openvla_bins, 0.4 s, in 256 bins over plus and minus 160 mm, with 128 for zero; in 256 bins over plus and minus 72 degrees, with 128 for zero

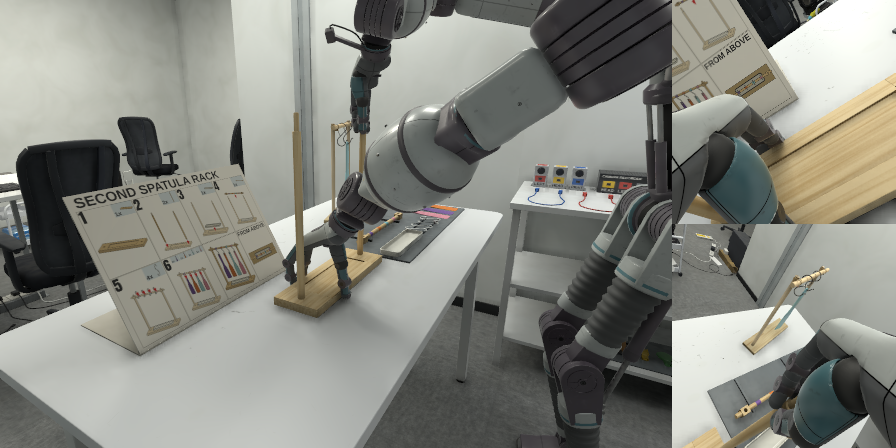R 63 -241 949, 0 96 30, -2 -30 95, 3, tips 21 45 153, 32 63 152, 9 72 155. L -37 137 889, 0 95 32, 87 16 -47, 108, tips 22 7 153, 30 -123 156, 6 -119 155. Base. Camera 420, -1 -95 -30

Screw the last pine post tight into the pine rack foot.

126 128 126 127 128 129 0 128 128 128 128 128 128 128 128 128 128 128 128 128 128 128 199 127 128 127 128 127 128 128 128 128 128 128 128
